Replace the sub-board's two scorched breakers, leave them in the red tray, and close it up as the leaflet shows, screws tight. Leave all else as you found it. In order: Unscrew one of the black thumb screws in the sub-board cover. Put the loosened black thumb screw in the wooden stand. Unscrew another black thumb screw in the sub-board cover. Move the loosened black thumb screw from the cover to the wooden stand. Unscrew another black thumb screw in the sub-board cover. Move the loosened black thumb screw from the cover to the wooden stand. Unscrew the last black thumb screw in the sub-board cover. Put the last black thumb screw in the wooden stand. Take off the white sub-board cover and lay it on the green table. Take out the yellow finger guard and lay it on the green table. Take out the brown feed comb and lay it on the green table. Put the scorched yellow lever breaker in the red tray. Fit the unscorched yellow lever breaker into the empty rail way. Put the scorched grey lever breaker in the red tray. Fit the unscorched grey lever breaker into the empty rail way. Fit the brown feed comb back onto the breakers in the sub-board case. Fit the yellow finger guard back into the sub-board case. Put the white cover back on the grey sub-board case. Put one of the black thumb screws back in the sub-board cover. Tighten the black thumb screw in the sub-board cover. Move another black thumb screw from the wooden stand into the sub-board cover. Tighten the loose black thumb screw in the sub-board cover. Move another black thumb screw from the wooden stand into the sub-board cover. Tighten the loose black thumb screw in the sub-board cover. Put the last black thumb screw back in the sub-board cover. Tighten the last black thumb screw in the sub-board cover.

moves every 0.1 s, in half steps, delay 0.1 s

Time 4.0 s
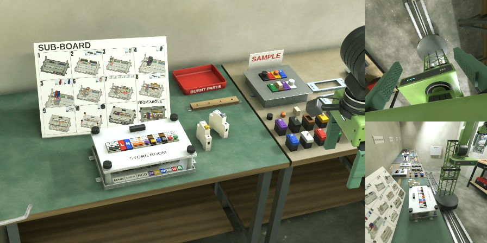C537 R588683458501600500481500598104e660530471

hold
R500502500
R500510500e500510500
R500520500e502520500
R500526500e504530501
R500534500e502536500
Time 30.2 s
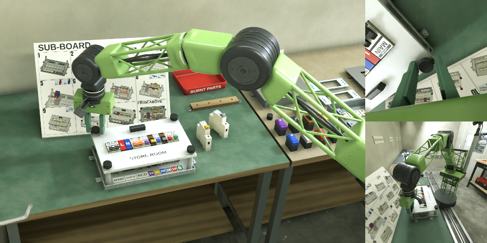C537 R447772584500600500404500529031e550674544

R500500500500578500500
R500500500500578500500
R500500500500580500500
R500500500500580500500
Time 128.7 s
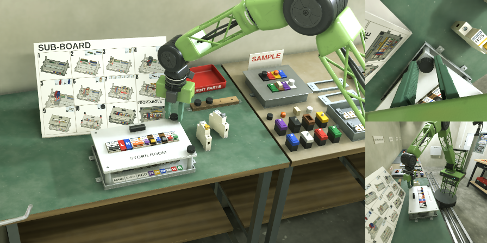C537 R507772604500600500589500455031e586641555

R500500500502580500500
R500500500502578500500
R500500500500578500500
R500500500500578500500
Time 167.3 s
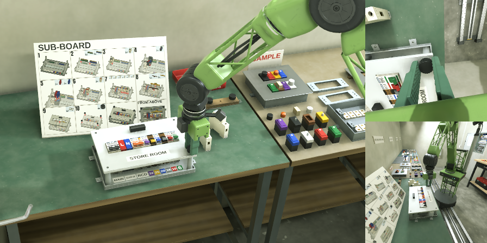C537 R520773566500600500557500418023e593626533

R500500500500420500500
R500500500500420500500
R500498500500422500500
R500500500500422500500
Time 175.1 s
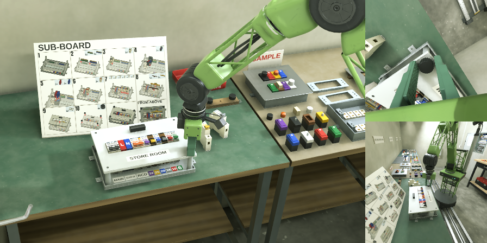C537 R520772566500600500481500402031e594626533

R500500500500514500500
hold
hold
R500500500500466500479
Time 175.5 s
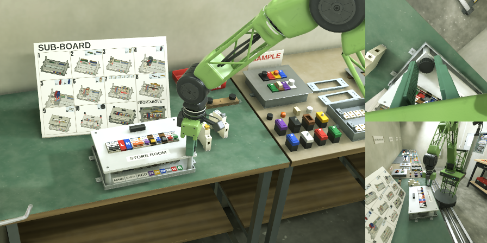C537 R520772566500600500475500403031e594626533

R500500500500432500500
R500500500500422500500
R500500500500422500500
R500500500500420500500
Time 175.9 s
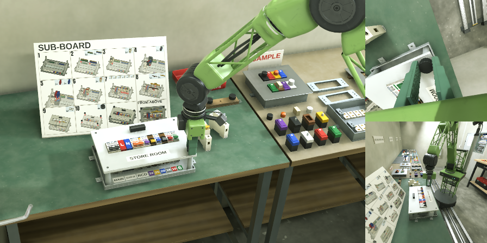C537 R520772566500600500530500405023e594626533

R500500500500420500500
R500500500500422500500
R500500500500422500500
R500500500500420500500
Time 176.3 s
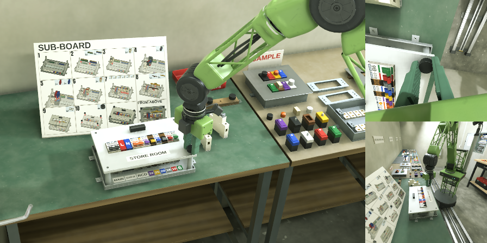C537 R520772566500600500579500439022e594626533

R500500500500420500500
R500500500500422500500
R500500500500422500500
R500500500500420500500
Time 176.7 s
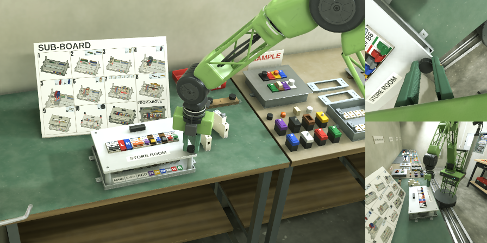C537 R520772566500600500600500495022e594626533

R500500500500420500500
R500500500500422500500
R500500500500422500500
R500500500500422500500
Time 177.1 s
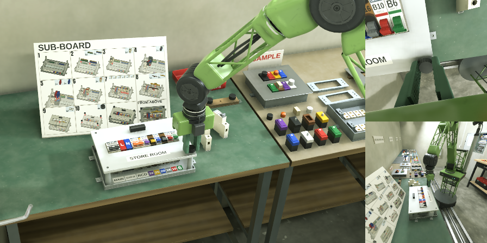C537 R520772566500600500585500553022e594626533

R500500500500420500500
R500500500500420500500
R500500500500422500500
R500500500500422500500
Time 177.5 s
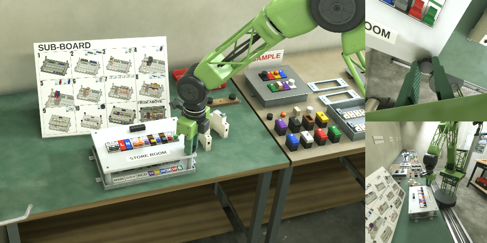C537 R520772566500600500539500592022e594626533

R502500500500420500500
R502500500500420500500
R502500500500422500500
R500500500500422500500
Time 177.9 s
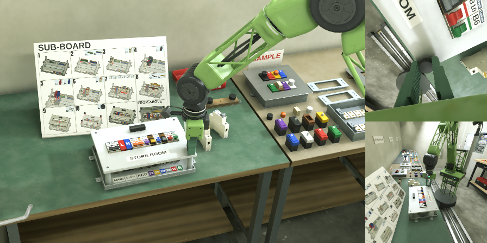C537 R520772566500600500479500598022e594626533

R500500500500420500500
R502500500500420500500
R502500500500422500500
R502500500500422500500
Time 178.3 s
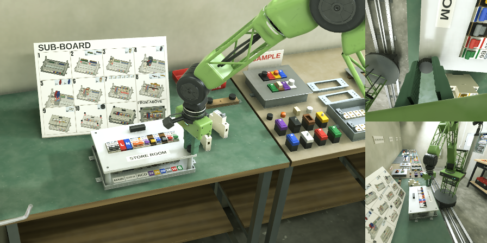C537 R520772566500600500427500568022e594626533

R500500500500422500500
R500500500500422500500
R500500500500420500500
R500500502500420500500
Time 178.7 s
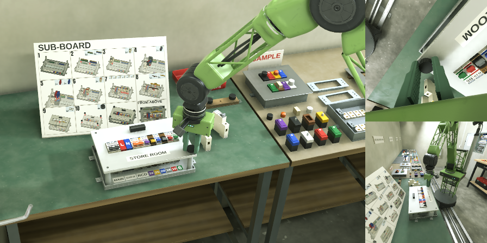C537 R520772566500600500401500514022e594626533

R500500502500422500500
R500500502500422500500
R500500500500420500500
R500500500500420500500
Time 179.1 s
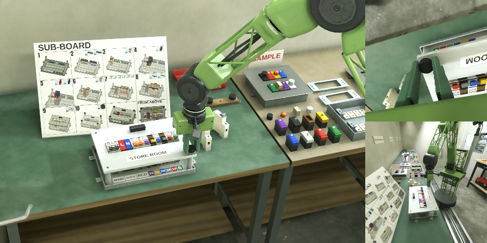C537 R520772566500600500407500462022e594626533

R500500500500422500500
R500500502500426500510
R500500502500454500508
R500500500
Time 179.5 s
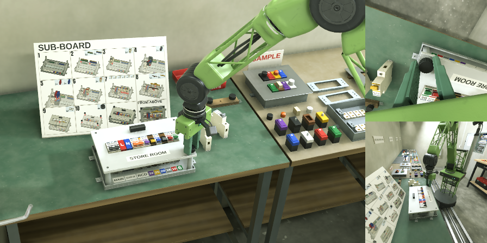C537 R520772566500600500443500418030e594626533

hold
hold
R500500500500500500500
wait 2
R500500500500534500500
R500500500500568500500
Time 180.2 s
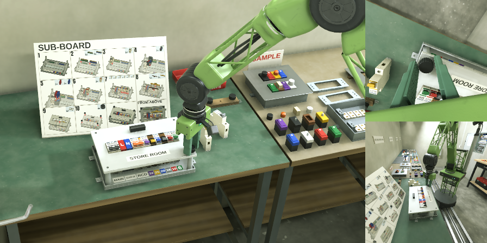C537 R520772566500600500441500419031e594626533

R500500500500578500500
R500500500500578500500
R500500500500580500500
R500500500500580500500
